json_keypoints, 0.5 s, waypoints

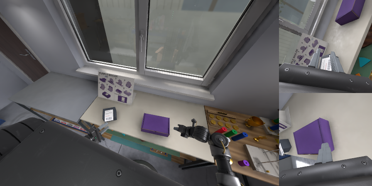R 491 -135 121, 29 52 -81, 14 -86 -50, 0. L 299 367 167, 93 -27 -26, -32 -20 -93, 30. Base. Camera 123 29 863, 62 24 -74, 36 -93 0
{"right": {"points": [456.7, -197.3, 218.0, 490.0, -126.9, 126.2, 492.9, -144.0, 116.3]}, "left": {"points": [187.7, 398.6, 198.1, 291.0, 361.7, 143.6, 307.0, 371.6, 190.0]}, "base": [0.0, 0.0, 0.000]}

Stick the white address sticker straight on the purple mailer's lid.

{"right": {"points": [456.8, -197.4, 217.8, 490.2, -126.8, 126.1, 493.1, -144.1, 116.0]}, "left": {"points": [194.1, 466.1, 119.0, 308.8, 438.0, 86.1, 312.8, 440.3, 135.9]}}
